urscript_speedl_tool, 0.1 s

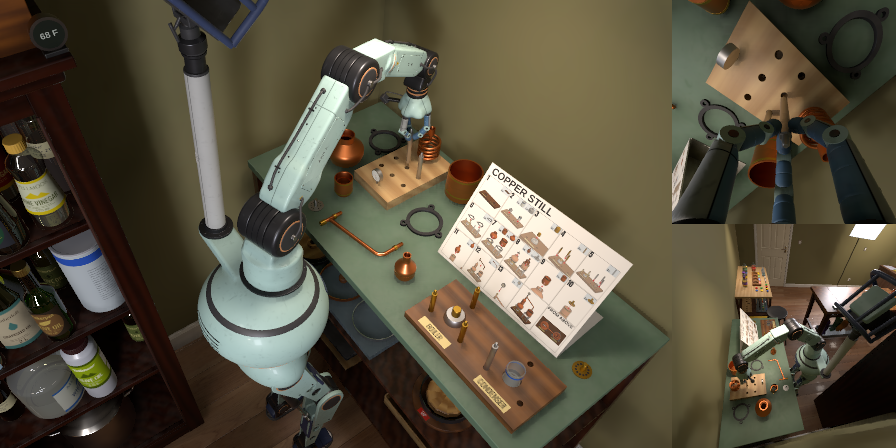R 228 1125 1339, 0 100 0, 71 0 71, 8, tips 0 -12 146, 12 7 146, -9 5 146. Base. Camera 2157, 0 75 66, 100 0 0

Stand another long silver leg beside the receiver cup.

speedl(in_tool([-0.054, -0.030, -0.224, 0.00, 0.00, 0.00]), a=5)
rq_move(255)
set_thumb([0.000, 0.000, 0.000])
set_index([0.000, 0.000, 0.000])
set_middle([0.000, 0.000, 0.000])
set_base([0.000, 0.000, 0.00])
